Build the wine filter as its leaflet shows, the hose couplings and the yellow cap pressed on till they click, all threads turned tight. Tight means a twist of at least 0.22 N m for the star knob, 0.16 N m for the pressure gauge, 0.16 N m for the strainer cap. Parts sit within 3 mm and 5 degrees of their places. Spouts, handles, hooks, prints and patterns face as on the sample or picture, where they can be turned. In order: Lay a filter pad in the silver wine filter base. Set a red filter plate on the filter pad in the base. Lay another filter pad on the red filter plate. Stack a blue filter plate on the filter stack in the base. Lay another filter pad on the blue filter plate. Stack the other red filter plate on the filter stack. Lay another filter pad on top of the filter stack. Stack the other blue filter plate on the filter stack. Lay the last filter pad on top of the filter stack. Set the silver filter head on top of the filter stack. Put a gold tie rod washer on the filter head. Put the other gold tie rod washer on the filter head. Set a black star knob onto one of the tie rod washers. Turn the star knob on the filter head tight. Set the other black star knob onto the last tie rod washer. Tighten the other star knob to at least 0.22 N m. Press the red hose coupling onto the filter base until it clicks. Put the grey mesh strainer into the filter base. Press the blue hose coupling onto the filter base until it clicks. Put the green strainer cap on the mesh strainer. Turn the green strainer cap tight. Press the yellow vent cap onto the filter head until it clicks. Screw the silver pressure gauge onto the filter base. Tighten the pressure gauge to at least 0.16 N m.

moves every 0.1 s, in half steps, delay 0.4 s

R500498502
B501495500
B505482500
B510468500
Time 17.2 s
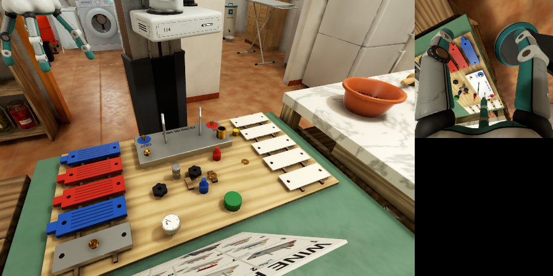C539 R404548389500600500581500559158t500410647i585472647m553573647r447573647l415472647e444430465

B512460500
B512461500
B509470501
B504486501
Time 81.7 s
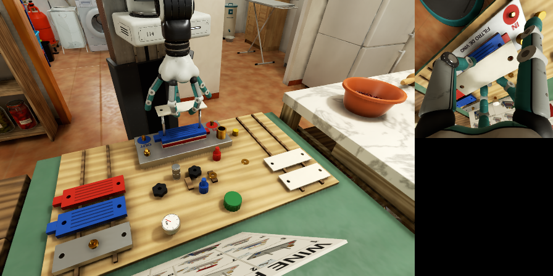C539 R483582385501600498537498407056t500464646i600467640m521529646r480529646l410471645e462434439

R498534502
R498530502m499498500r503491498
R498522502m497499499
R498512502m497499500r504497499
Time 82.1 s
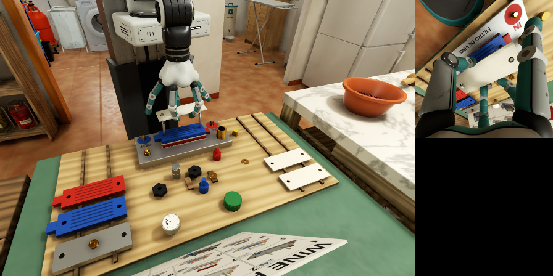C539 R483586385501600498538498408056t500463646i600467640m521529646r479529646l410471645e463436436

R498506502t500500501m498500500r502500500
R498504500t500499502i501500499m500501501r501501501l498500499
Rt500498502i502499498l495499498
Rt500492503i516495486m503504502r496506502l481494488
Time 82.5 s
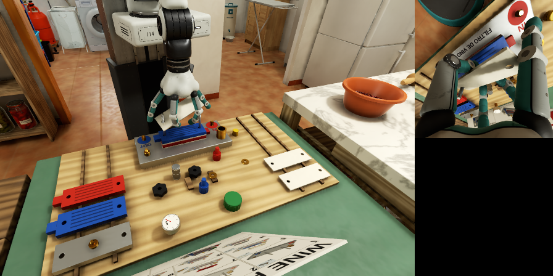C539 R483592385501600498538498408043t500472643i600467640m519524645r481523645l410471645e465439431

Rt500492502i514495487
Ri512496489m502503501l486495490
Rt500499499i505499495l492497493
Rt500501499i503499497
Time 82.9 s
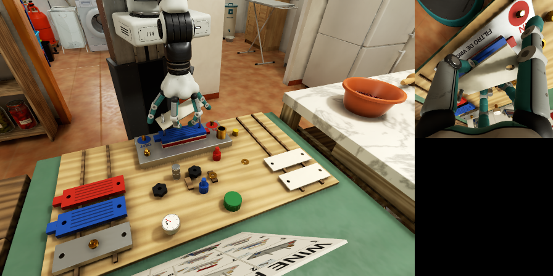C539 R483594386501600498538498408044t500470645i601467639m518525645r483523645l408470644e466440430

hold
Rt500501500i502499498
R498498502502498498500i501500499l497499498
R496498502506496496500
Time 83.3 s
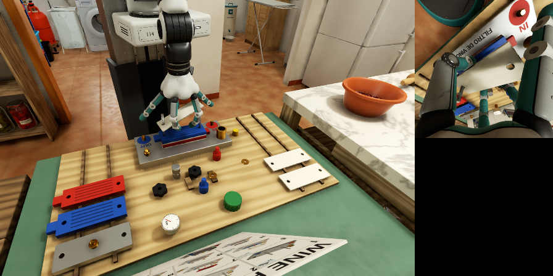C539 R483594385501600498538498408055t500463647i612464630m521528647r479528647l389464631e466440430

R496498502510496494500l497499497
R496498502512494492500
R498498504514492491500
R496498504516492489500
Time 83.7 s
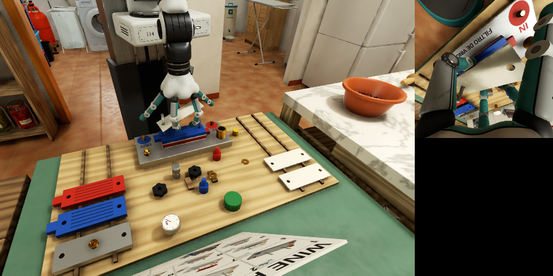C539 R483594386501600499539498408055t500464646i613463629m521528647r479529647l390464632e466440430

R496496502516490487500
R496496502516490487500
R498498504516492487500
R496498504514492487500
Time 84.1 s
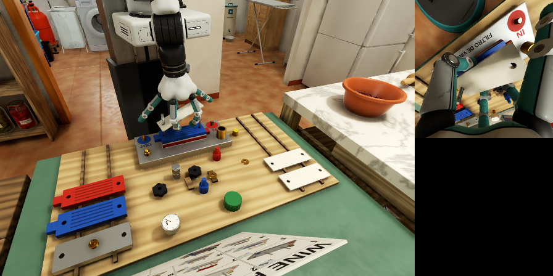C539 R483594386507600507543504410055t500464646i613463629m521528647r479529647l388463629e464441427

R496498502514492487500
R496498502512494490500
R498498502508494492500
R498498502506496496500
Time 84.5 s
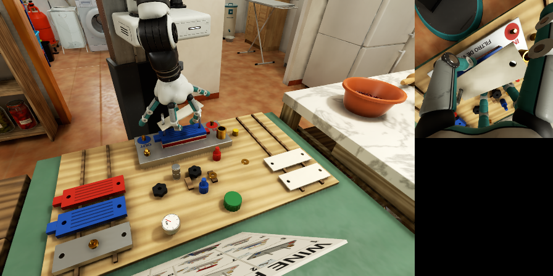C539 R483593387515597520550510414055t500464646i613463629m521528647r479529647l388463629e461444423

R498498502504498498500
R498498502502500498500
hold
hold
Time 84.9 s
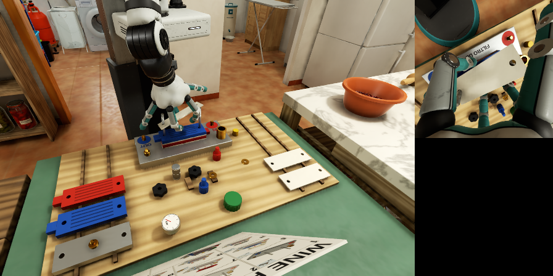C539 R483593388521593529555513418055t500464646i613463629m521528647r479529647l388463629e459446420

R502498498498500500500t500497500m502503500r498503500
R504498496496502498500t500494500m504506500r496505500
R502498496492504496500t500494500r497505500
R500496498490504494500
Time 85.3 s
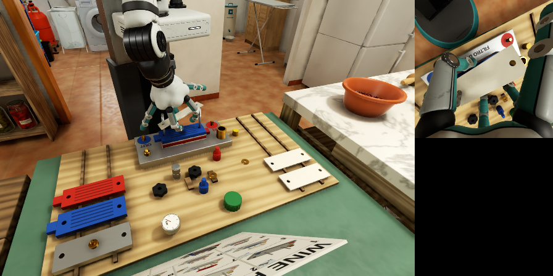C539 R482593388523592531556514418055t500464646i613463629m521528647r479529647l388463629e458447419

R498494500486506495500
R496494502484508493500
R496492502482508491500
R496492502480510491500
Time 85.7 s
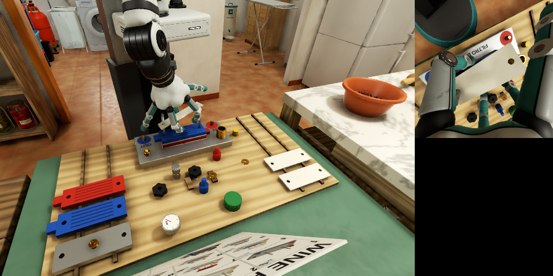C539 R483593387524593528555510417065t500459647i613463629m524533647r476533647l388463629e458446420

R494492504480510491500
R494492504480508491500
R494494504480508491500
R494494504482508491500
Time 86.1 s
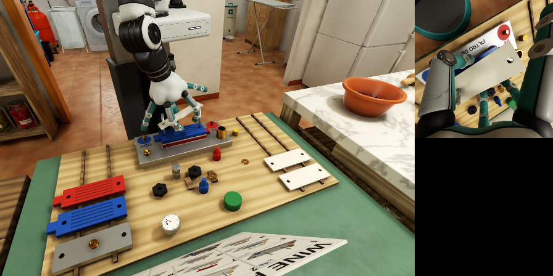C539 R483592386530594515551497414068t500458647i613463629m525534647r476534647l388463629e456442424

R496494504486508491500
R496494504488506492500
R496496502492504496500
R498498502496502498500
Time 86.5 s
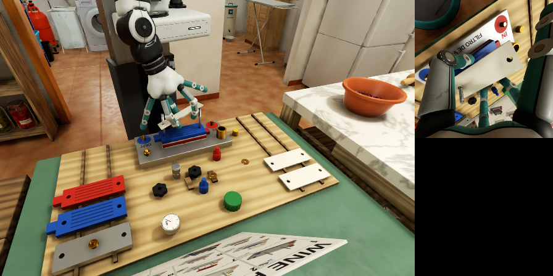C539 R482590386537593498544480412068t500458647i613463629m525534647r476534647l388463629e454439428

hold
hold
Rt500502500m499498500r501498500
Rt500505500m497496500r503495500
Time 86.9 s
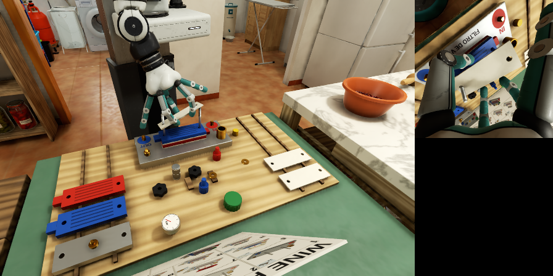C539 R482589387541590488539471413068t500458647i613463629m525534647r476534647l388463629e452438430

Rm497496500
Rt500504500m497496500r503496500
Rt500503499i499500501m498497499r502497499l501500501
Rt500506498i495501504m497495498r503495498l505502504
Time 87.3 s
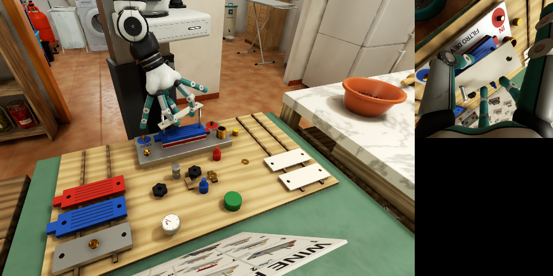C539 R482589387542590487538470413066t500459647i613463629m524533647r476533647l388463629e452438430

Rt500509497i494502505m496494497r504494497l506502505
R498498500i494502505l506502505
R498496500500500502500t500509497i494502505r504494498l506502505
R500492500504500504500i494502505r503494498l506502505
R502490500506502508500i494502504m498494499l506502504
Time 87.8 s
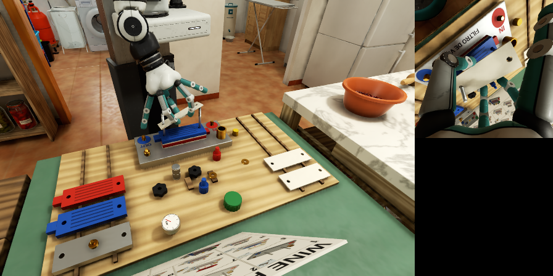C539 R482589387542590487538470413057t500463646i610464631m521529646r479529646l391464632e452438430

R502488500506502510500i494502504l506502504
R504486498507502514500i494502504r502494499l506502504
R504484498509502518500i493502504m497495499r503495499l507502504
R506486498509502518500t500505499i493502504r502497499
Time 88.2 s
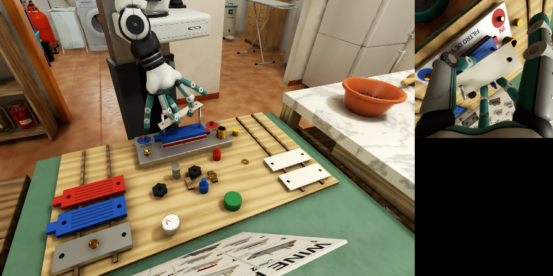C539 R482589387540591489539473412055t500463646i603466637m520529646r480529646l397467638e452437431

R504488498509504520500t500502500m499499500r501499500
R504488498509504522500t500500501m501499500r499501501l502501501
R504488498509502522500t500494502i517495488m504504501r496506502l483495488
R502488500507502520500t500494502l483495488
